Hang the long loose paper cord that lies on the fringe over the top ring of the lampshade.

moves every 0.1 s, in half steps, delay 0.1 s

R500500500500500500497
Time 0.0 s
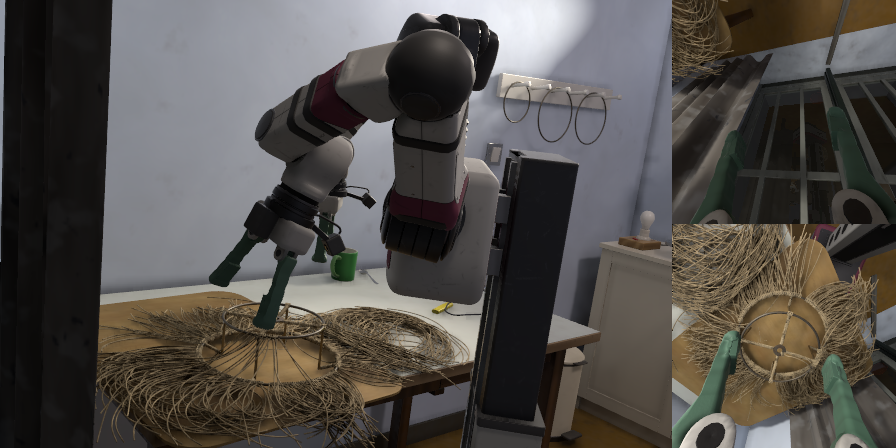C512 R501591610500600500486500401100e532492635 L473576470461592492561519423100e520498428

R488498506499506504500
R468494516499516512492
R449492529499528519500
R433488545497542525489
R428486554493552527500
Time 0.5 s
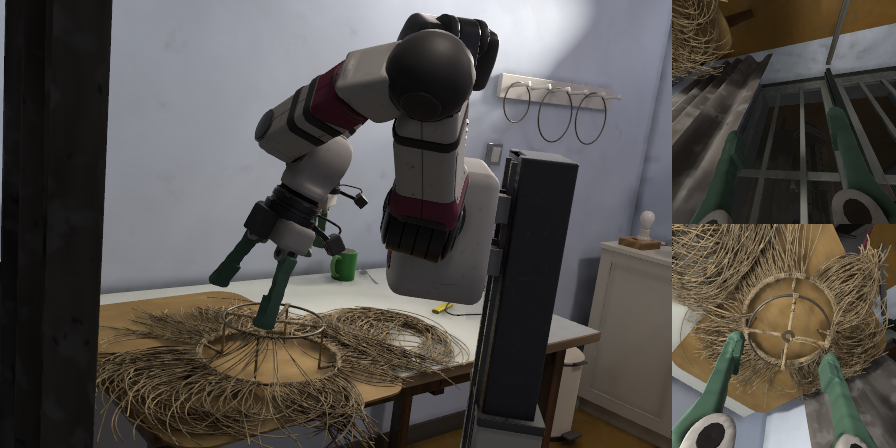C512 R492590615489599500470496405091e535494638 L473576469461592492561519424100e520498428

R430486558490556527494
R437486563488558526500
R444488566487560525493
R450492568485564524500
R458496571482566521493
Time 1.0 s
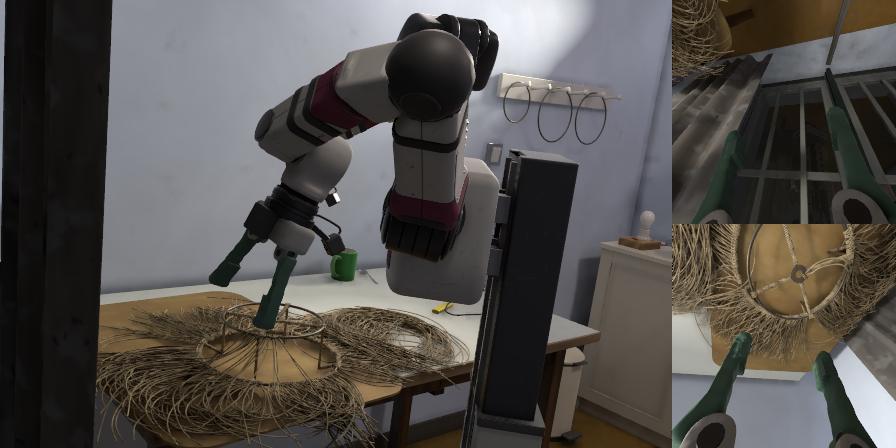C512 R475586632466594501428474436076e543505648 L473576470461592492561519423100e520498428

R464498573480566520500
R470502575477566521494
R478508578476568520500
R482514579474568518493e520560520
R491520577473568517500e513550512
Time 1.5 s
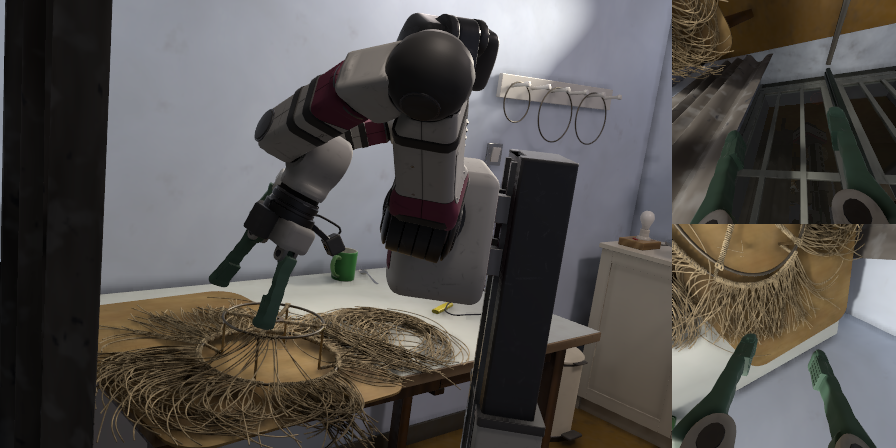C512 R466587652451587507413451498064e549520655 L473576470461592492561519423100e520498428

R496526576474566516493e515546511
R501530573472566514500
R505534571472566514494
R509540569472564514500
R513546567472564514494
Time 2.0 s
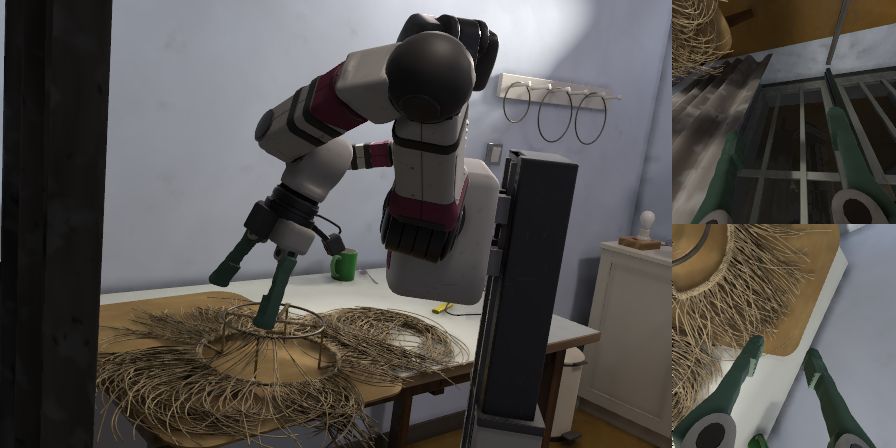C512 R466595673447583516440449562049e553536659 L473576470461592492561519424100e520499427

R516550563472562512500
R519552559472558512493
R521556553475556511500
R523560547476554510493
R522560541477550508500
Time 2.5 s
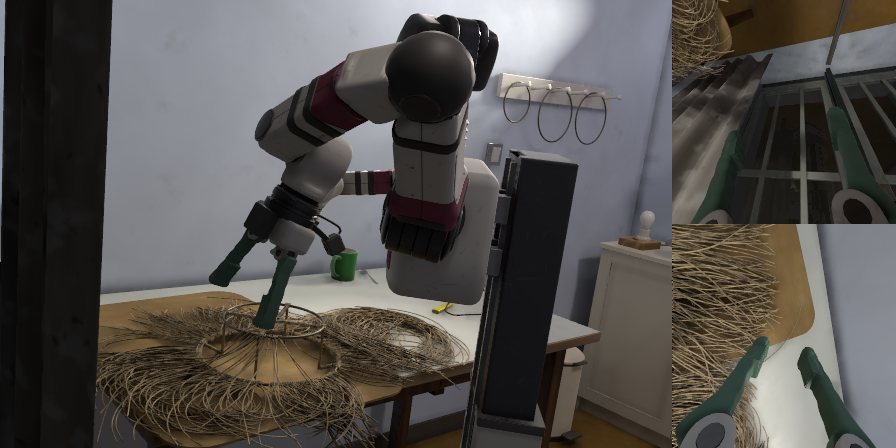C512 R471610689449583523490468594036e555552659 L473576470461592492561519423100e520499427

R520562537478548506494
R519562531480544507500
R518562526481540506494
R516560522485534504500
R514560518486530502500
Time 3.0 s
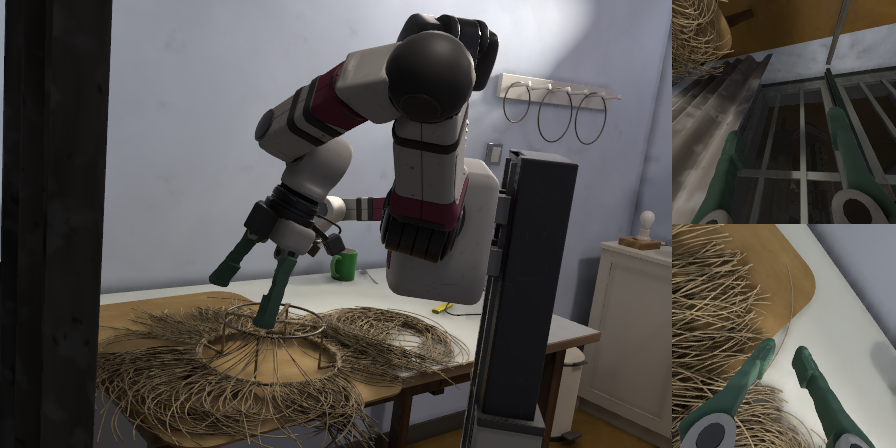C512 R476628698454585526533489594023e553567656 L473576470461592492561519423100e520499427

R509556514488526503500
R505554511489522502500
R500548507493516500500
R496540505496510499500
R496530502497506500500
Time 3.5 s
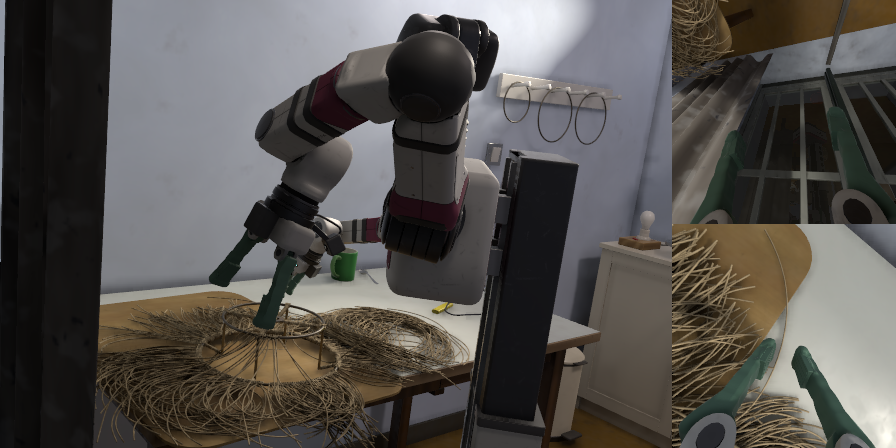C512 R478643701458587526551499586023e546577652 L473576470461592492561519423100e520499427

R494520501
R497510500
R500504500
hold
R500500500
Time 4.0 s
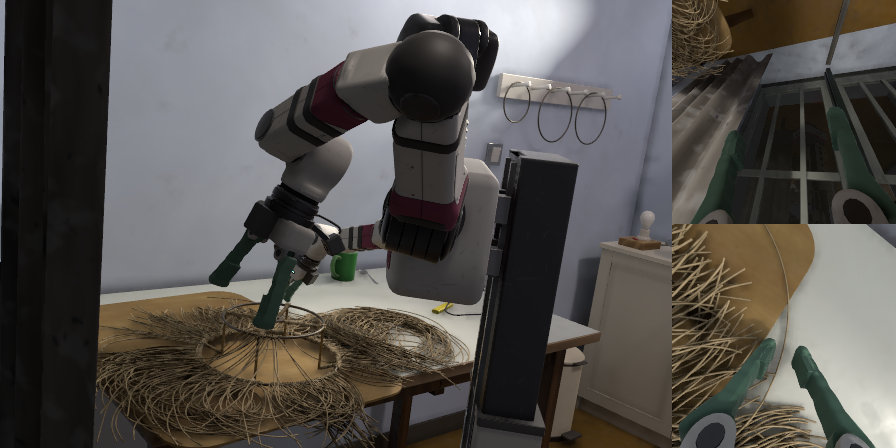C512 R477647701459587526553500585023e542580650 L473576470461592492561519424100e520499427

hold
R499502502
R498506503
R495508504
R495508504
R496510505
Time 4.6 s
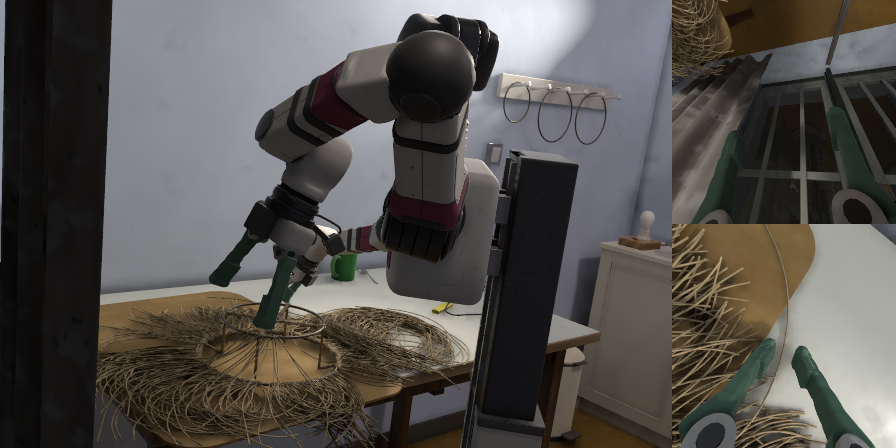C512 R476648702459587526553500585023e540581650 L473576470461592492561519424100e520499428

R496510505
R496508502
R496508502
R496506502
R496506502
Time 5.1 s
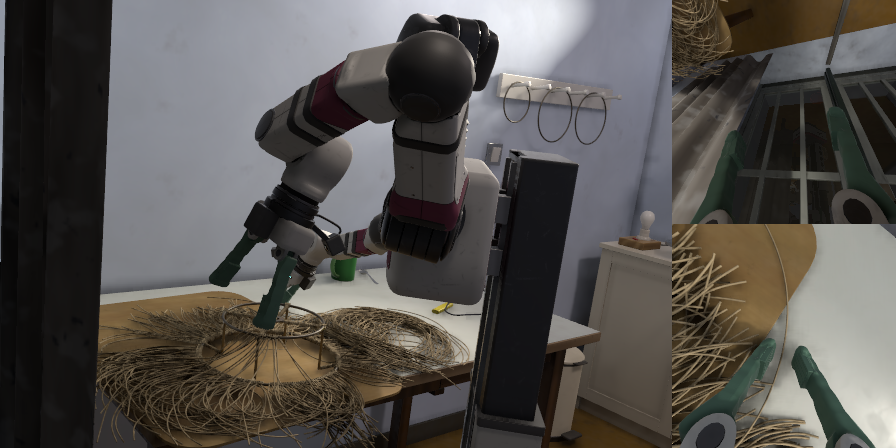C512 R475651703458587526553500585023e537582649 L473576470461592492561519423100e520499427

R499506502
R499504502
R499504502
R497506500
R497506500
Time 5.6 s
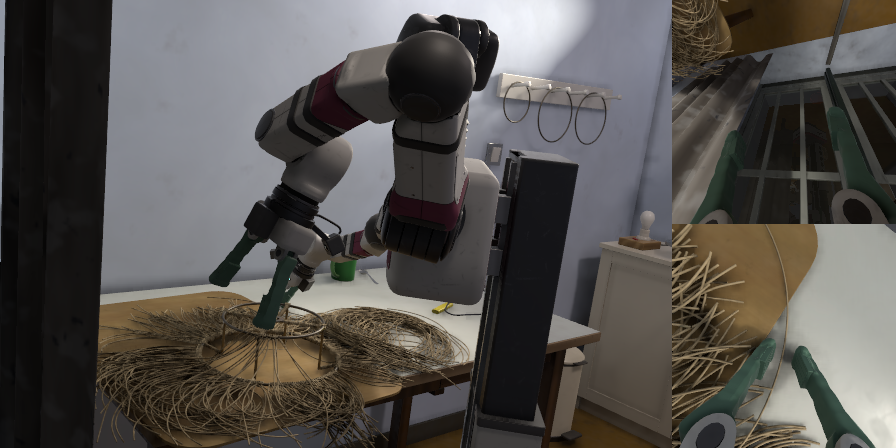C512 R474652703459587526553500585023e534582648 L473576470461592492561519424100e520499427

R498504503
R498504503
R496506502
hold
R499502502
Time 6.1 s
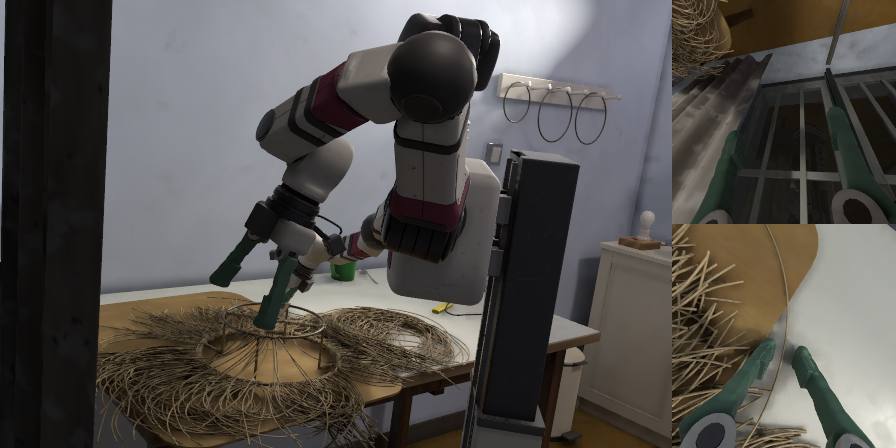C512 R474653704458587526553500585022e532582647 L473576469461592492561520424100e520499427

hold
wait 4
R500502500500500500478
hold
hold
hold
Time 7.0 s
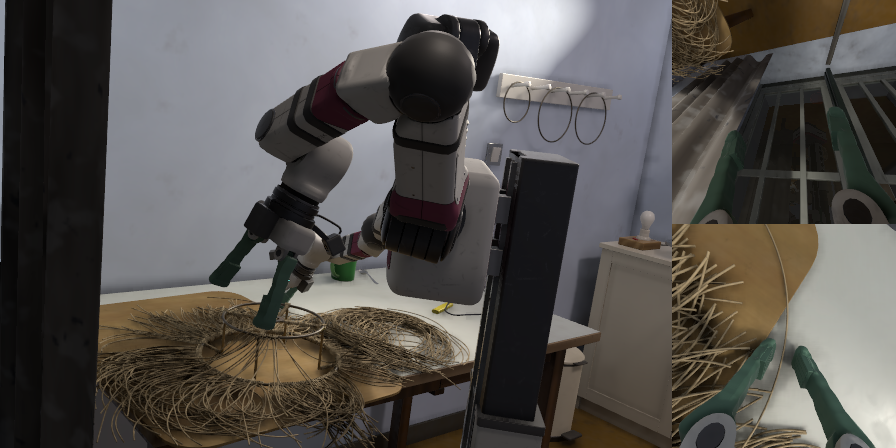C512 R474653704458587526553500585022e532582648 L473576469461592492561519424100e520499427

hold
hold
hold
hold
hold
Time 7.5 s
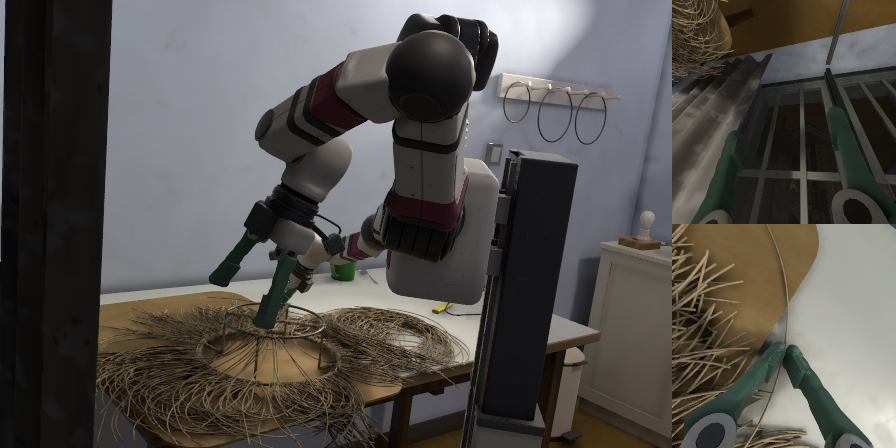C512 R474653704459587526553500585000e532582647 L473576470461592492561519424100e520499427

hold
R500500500
hold
hold
R500492497
R499484494
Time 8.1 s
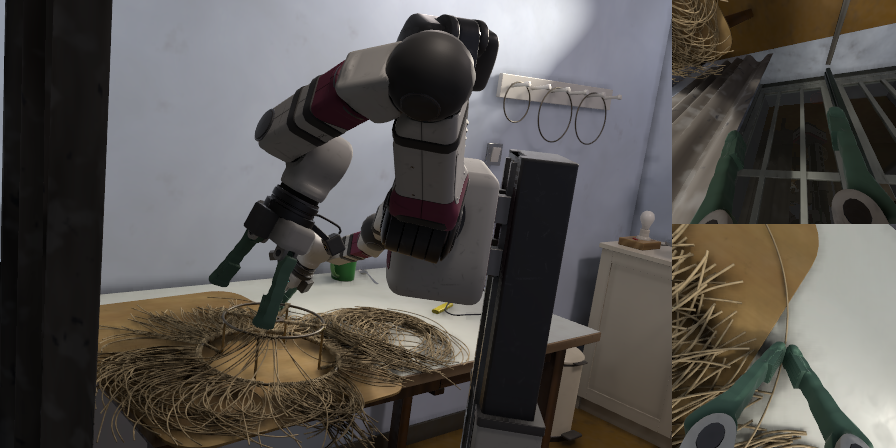C512 R474653704459587526553500585000e532582647 L473576470461592492561519423100e520499428

R499472494
R499464492
R497458488
R498456486
R498462489
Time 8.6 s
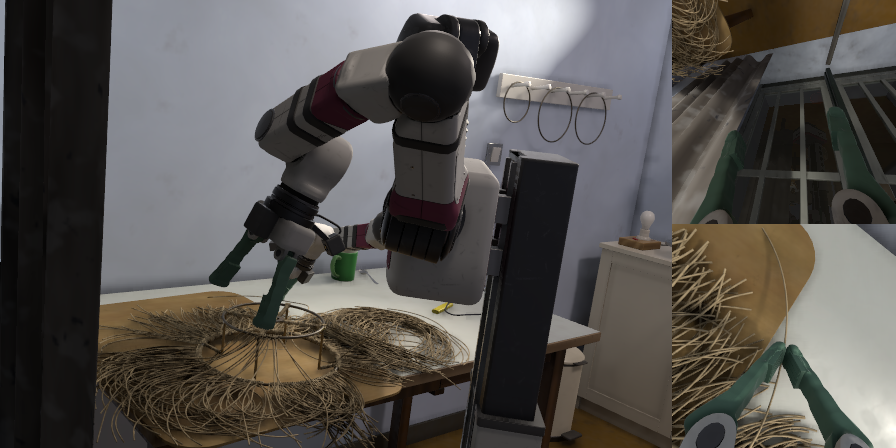C512 R473645702459587526553500585000e539580650 L473576470461592492561519423100e520499428

R499472492
R498484496
hold
hold
hold
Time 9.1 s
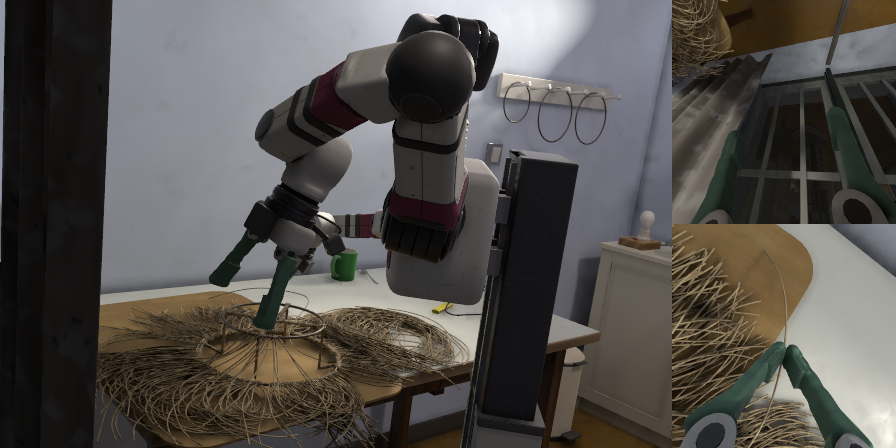C512 R473639700459587526553500585000e543576652 L473576470461592492561519424100e520499427

R497480490500492500500
R494458478501484498500
R492438470501476498500
R492428464501470498500
R490418460501464498500
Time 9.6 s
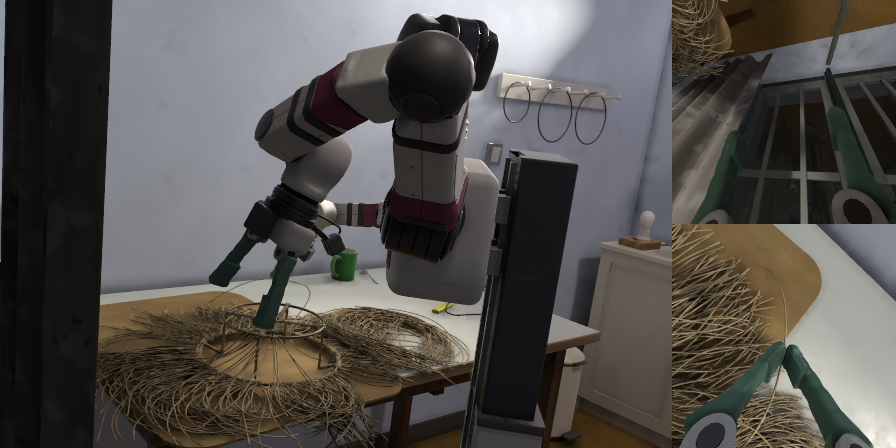C512 R472628695456587521540499592000e546571654 L473576470461592492561519424100e520499428

R488416459501462498500
R488422459501462498500
R490432460500462500500
R493442462502462501500
R496448465503464500500
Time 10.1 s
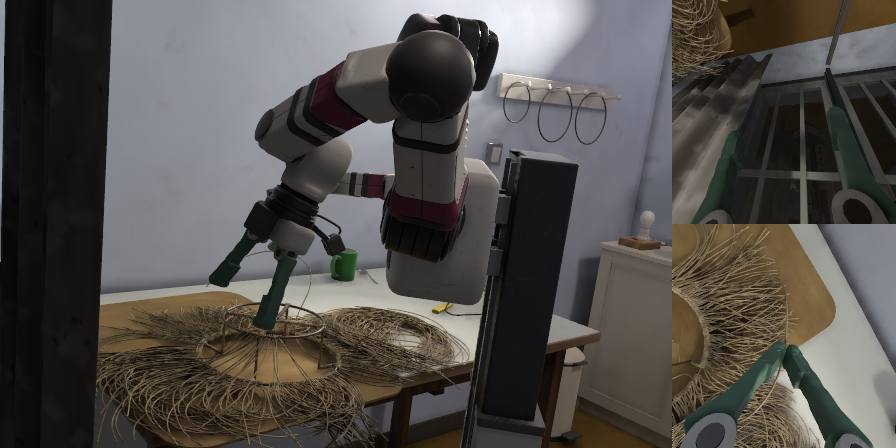C512 R469608684452588506506496600000e550557658 L473576469461592492561519424100e520499428

R496450468503464500500
R496454468503462500500
R495456466503462500500
R495456466503464500500
R496458468503464500500
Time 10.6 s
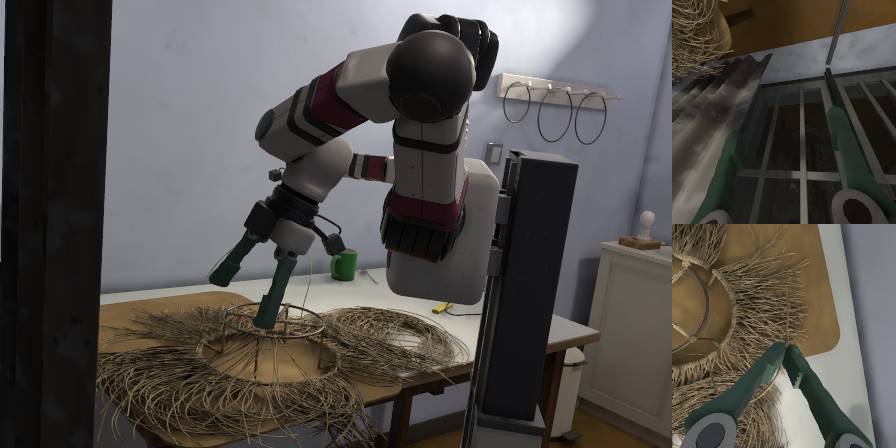C512 R468594674453588493471493595000e550548659 L473576470461592492561519424100e520499428

R498462469504464501500
R500468473505464504500
R502476474505464504500
R500482476505464504500
R501486478505464506500
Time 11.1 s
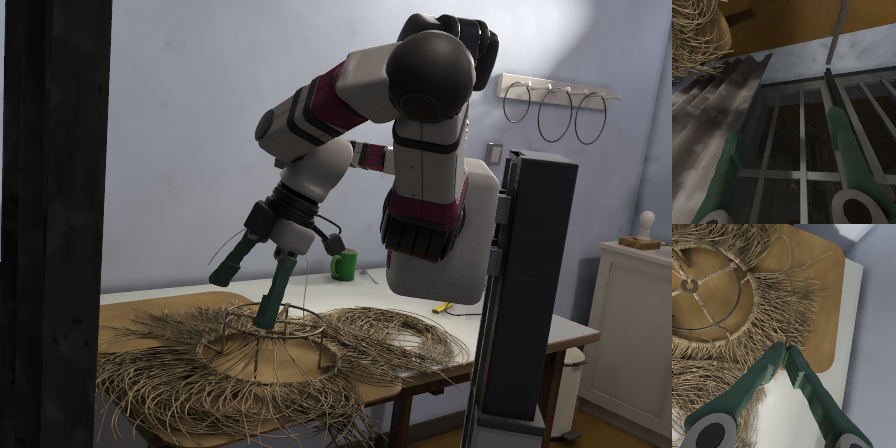C512 R468585666456588481440487579000e549544660 L473576470461592492561519424100e520499427

R501488478505464506500
R503490480507464508500
R503490480507464508500
R503490480505464506500
R503490480505466506500
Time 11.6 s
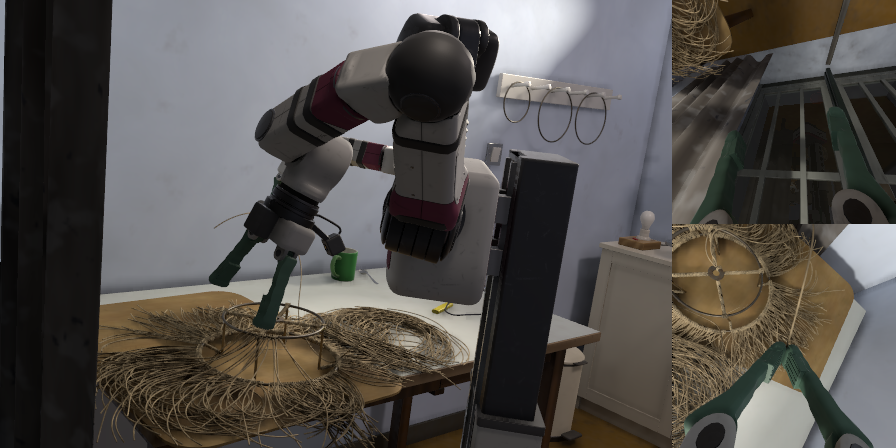C512 R468582661458586472418478553000e548544660 L473576470461592492561519424100e520499427

R503490480507466508500
R503488480507464508500
R503490480505466506500
R501494488502480504500
hold
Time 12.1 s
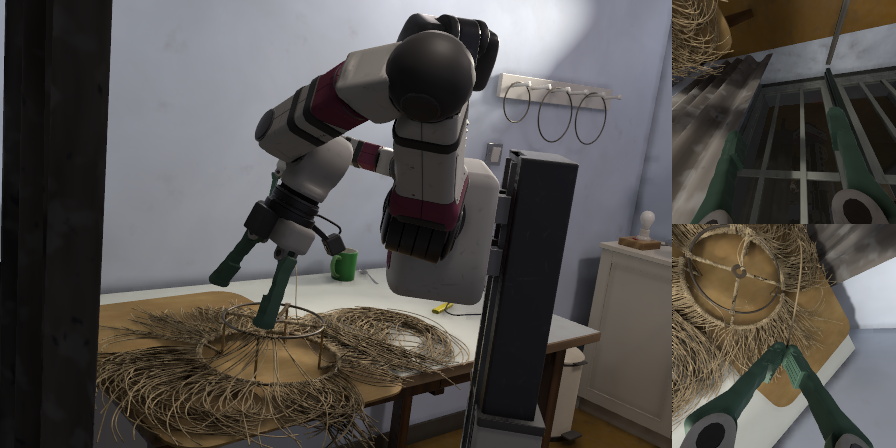C512 R469579655463586464407470523000e545546660 L473576470461592492561519424100e520499427

hold
hold
hold
R506490492486500499500
R510482483470500498500
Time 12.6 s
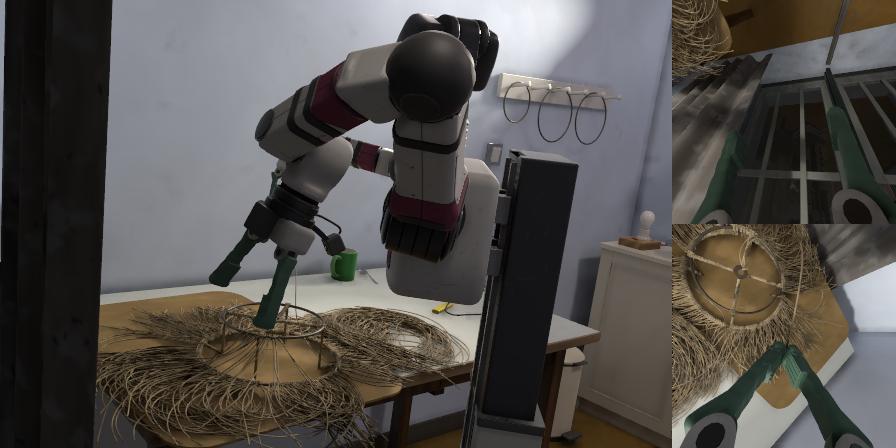C512 R469579655464585462407470523000e545546660 L473576470461592492561519424100e520499427

R513480482464500498500
R513478482463500500500
R513478482464500498500
R513478482464498498500
R511478481464498498500
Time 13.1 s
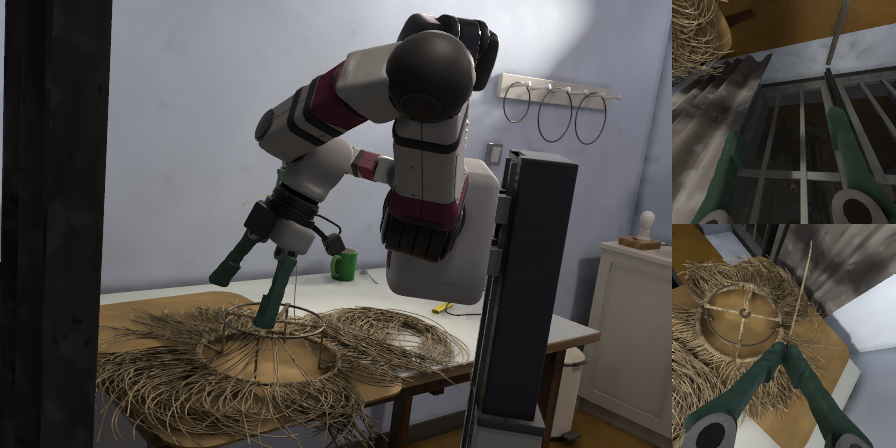C512 R473573650465568436407481531000e544550659 L473576470461592492561519423100e520499427

R511476481464500498500
R511476481462500497500
R513476482465500494500
R513474482466498492500
R513474482465498490500
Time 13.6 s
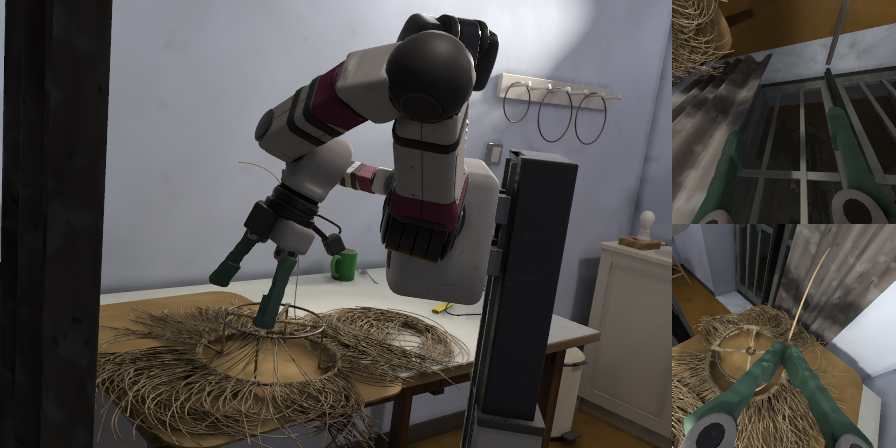C512 R476566645467543416406496535000e543556659 L473576470461592492561519423100e520499427

R510474483464498488500
R510474483464498488500
R510474483465498490500
R513474482467498488500
R515470483467500488500
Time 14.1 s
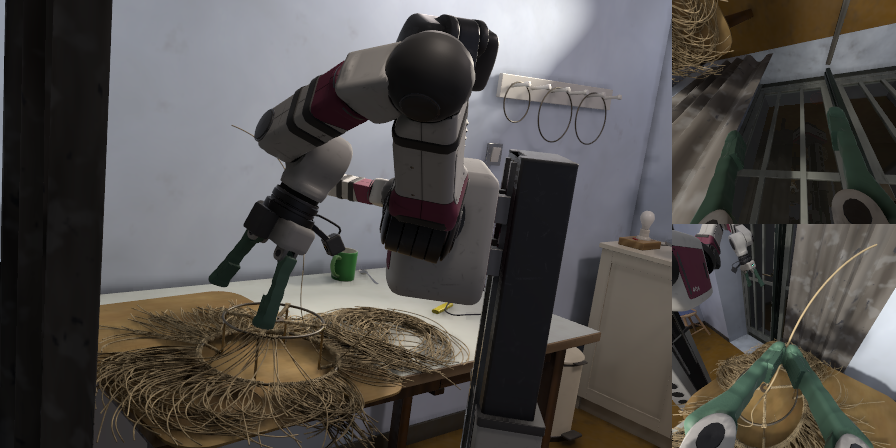C512 R479559640471516406407518531000e542562657 L473576470461592492561519424100e520499427

R511466485468500489500
R508464489476498492500
R505466494485500497500
R501464496
R500464497497500500500
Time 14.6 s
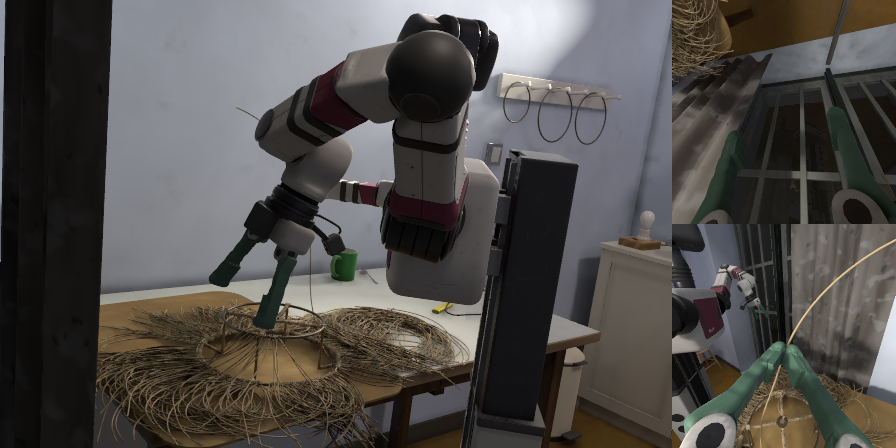C512 R482550638472497404409531526000e547562657 L473576470461592492561519424100e520499428

R500464500
R500466500
R500464500
R500464500
R500466500
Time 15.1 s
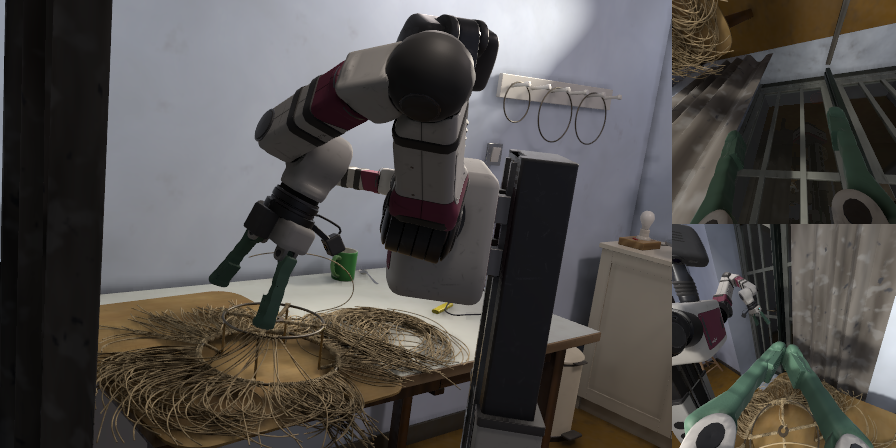C512 R481539637472497404408531526000e547555659 L473576470461592492561519424100e520499427

R500470500
R500482500
hold
hold
hold
